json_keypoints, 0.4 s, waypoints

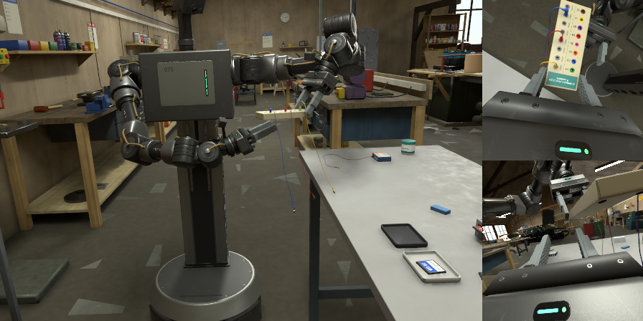R 463 300 193, -16 92 36, 98 17 0, 50. L 496 397 247, 23 -54 -81, -93 -36 -2, 60. Camera 1648 224 420, -96 -2 -27, 0 100 -4
{"right": {"points": [482.6, 189.9, 149.2, 429.0, 293.9, 192.9, 497.6, 306.0, 192.7]}, "left": {"points": [468.1, 462.3, 343.8, 458.4, 382.5, 246.2, 532.6, 411.6, 247.6]}}

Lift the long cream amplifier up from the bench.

{"right": {"points": [482.0, 191.2, 148.7, 428.6, 295.4, 192.2, 497.3, 307.4, 191.9]}, "left": {"points": [475.8, 450.7, 346.9, 458.4, 377.9, 247.6, 522.0, 391.3, 248.0]}}
